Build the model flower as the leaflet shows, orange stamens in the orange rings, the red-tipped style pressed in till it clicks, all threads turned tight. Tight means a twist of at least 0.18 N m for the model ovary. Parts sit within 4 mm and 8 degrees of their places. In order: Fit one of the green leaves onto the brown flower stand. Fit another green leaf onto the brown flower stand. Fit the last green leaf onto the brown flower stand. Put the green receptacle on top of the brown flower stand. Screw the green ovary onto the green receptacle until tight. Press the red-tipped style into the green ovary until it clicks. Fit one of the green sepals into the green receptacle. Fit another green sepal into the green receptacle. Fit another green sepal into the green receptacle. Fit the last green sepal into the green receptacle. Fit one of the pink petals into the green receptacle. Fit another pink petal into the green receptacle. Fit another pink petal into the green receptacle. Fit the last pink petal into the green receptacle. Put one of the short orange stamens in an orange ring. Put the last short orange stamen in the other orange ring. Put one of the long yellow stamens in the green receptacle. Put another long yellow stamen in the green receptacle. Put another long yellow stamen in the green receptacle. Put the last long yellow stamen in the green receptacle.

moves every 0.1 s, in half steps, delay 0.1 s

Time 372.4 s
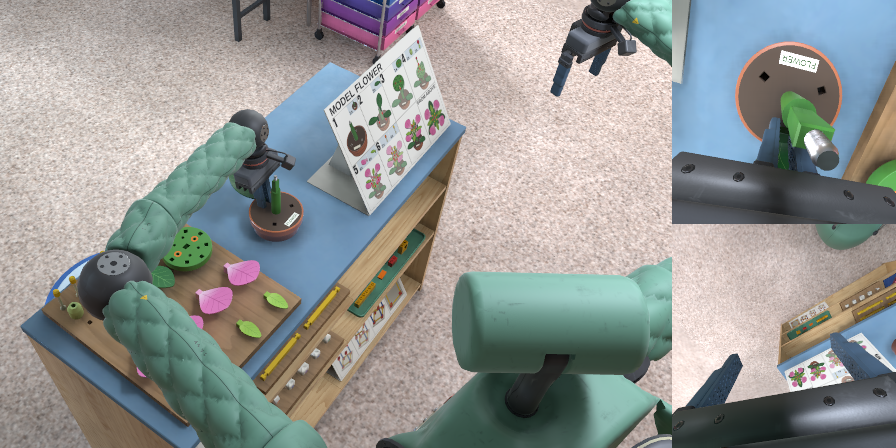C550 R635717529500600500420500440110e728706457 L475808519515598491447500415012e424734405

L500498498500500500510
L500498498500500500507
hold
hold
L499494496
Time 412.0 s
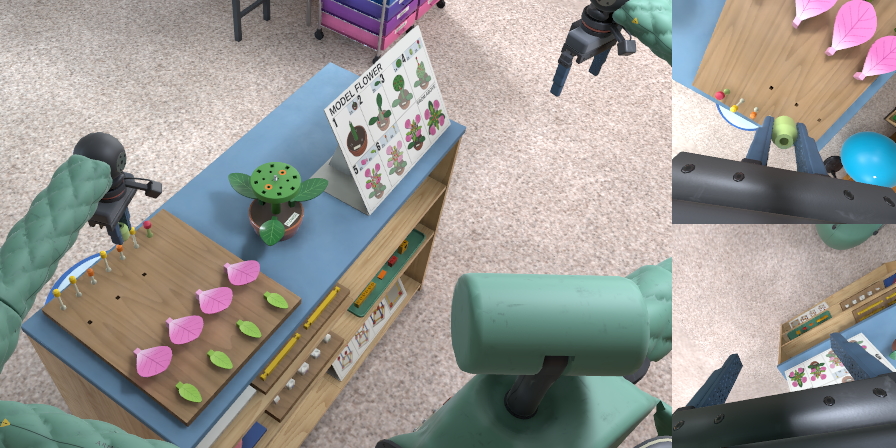C550 R634717530500600500420500440110e728706457 L411771465499600500480500402026e390711340

L604464569500460498500e537478601
L602462569502460498500e540480600
L602462571502458500500e547478601
L602464569502458500500e553476602
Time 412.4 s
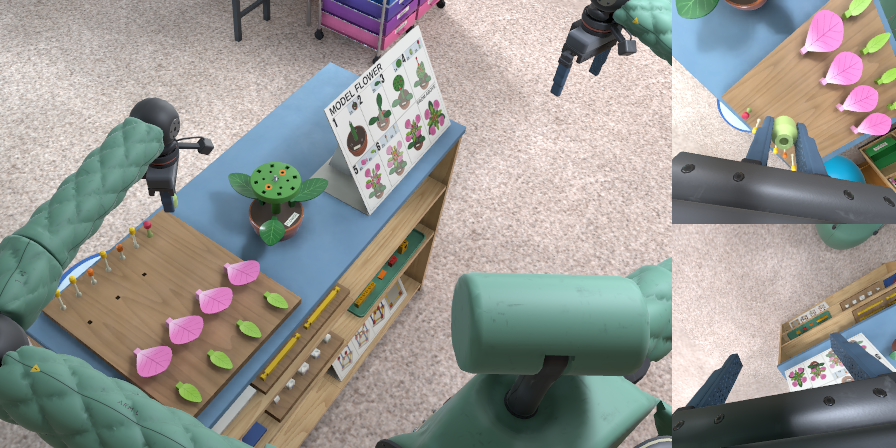C550 R635717530500600500420500440110e728706457 L434764481500600500510500400026e398704359

L600466567500460500500e557478600
L602466567500462500500e562480598
L604468569502462500500e569482599
L604478569502462500500e573488599
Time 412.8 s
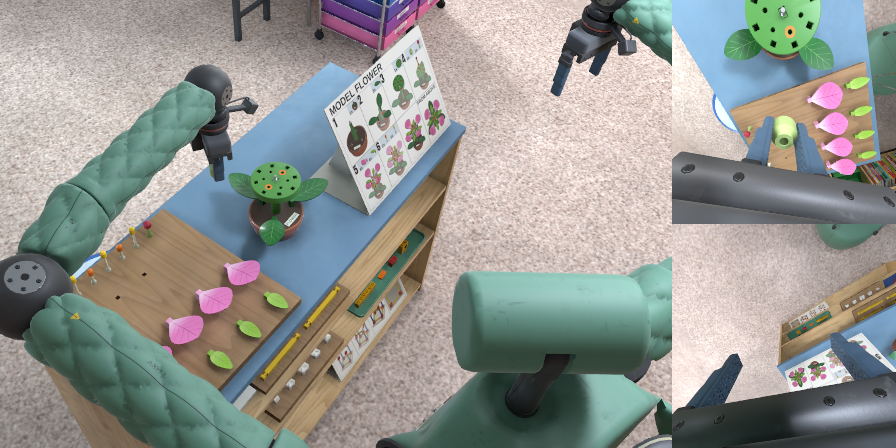C550 R635717530500600500420500440110e728706457 L456757497500600499540499408026e409698379

L595510564502470500500e568508593
L585544556502480500500e562524586
L558566538502488500500e547536569
L533568523502494500500
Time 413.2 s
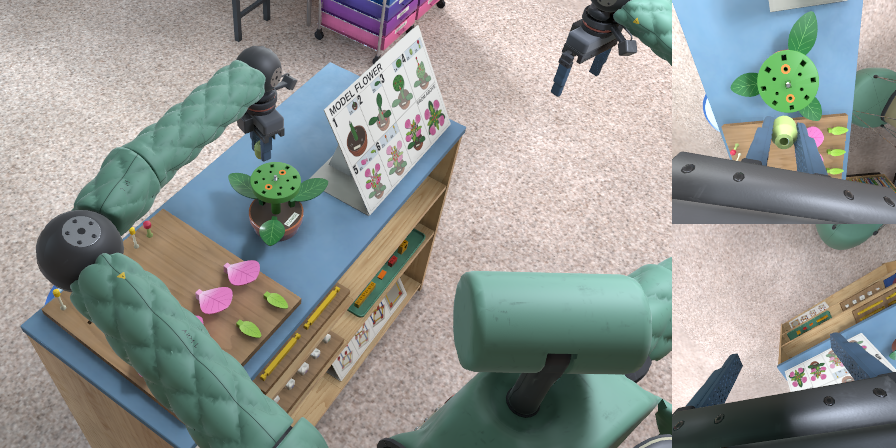C550 R635717530500600500420500440110e728706457 L477759511500600500559500419026e422697396

L513556506
L506544499
L502528498
L501518496
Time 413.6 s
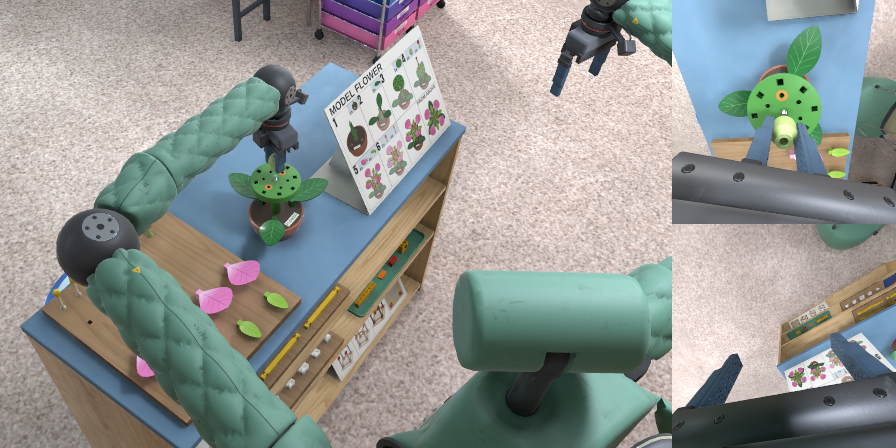C550 R634717529500600500420500440110e728706457 L482772515500600500561500421026e424704401

hold
hold
L498496498
hold
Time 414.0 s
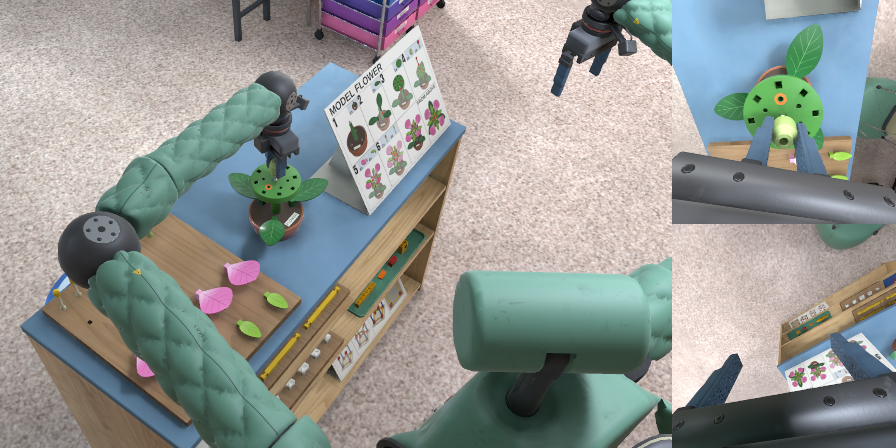C550 R635717530500600500420500440110e728706457 L482775515500600500561500421026e424705402

hold
hold
L499502496500498500500
L499508496
L499512496
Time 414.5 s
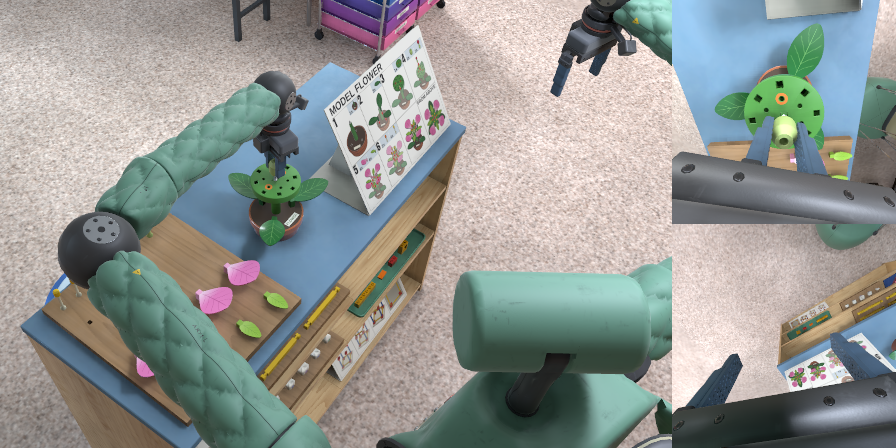C550 R635717530500600500420500440110e728706457 L482775515500600500562500421026e424706402

L500510498
L500508498
L499506496
L499506496
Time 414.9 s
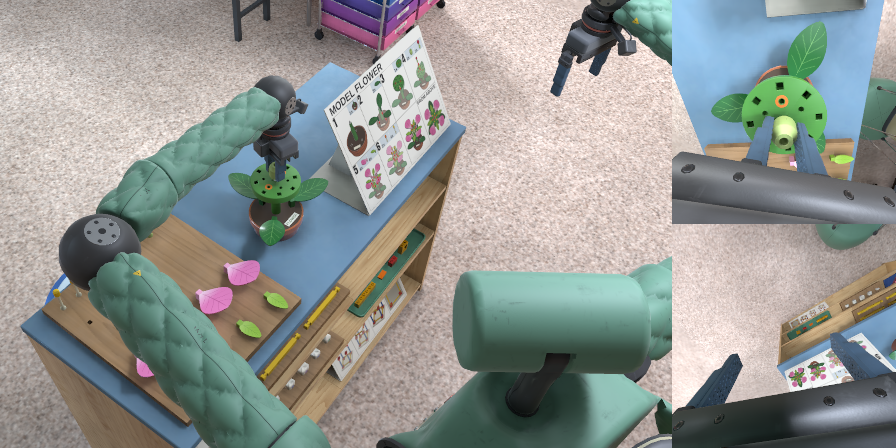C550 R635717530500600500420500440110e728706457 L482778515500600500562500422026e424707402

L499504496e510506512
hold
hold
hold
